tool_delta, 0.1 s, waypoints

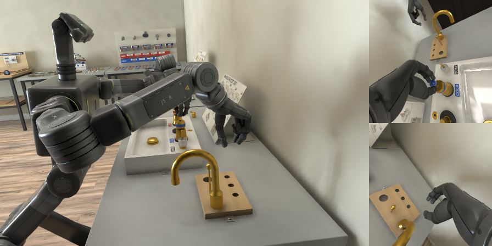R 112 297 680, 0 100 1, 88 -1 48, 27, tips 15 26 125, 24 68 126, 6 68 125, -10 41 66, -21 39 60. L -40 321 1049, 0 100 0, -58 0 81, 15, tips 15 -31 125, 24 -61 125, 6 -61 126, -10 -43 56, -22 -42 51. Base. Camera 519, -2 33 94, 100 6 0

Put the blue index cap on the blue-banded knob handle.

R500500500500500499499t500500500i500499499m500500500r500500500l500500500 L500499503500500499486t501492497i499504499m500505498r500501500l501501501 B500500500
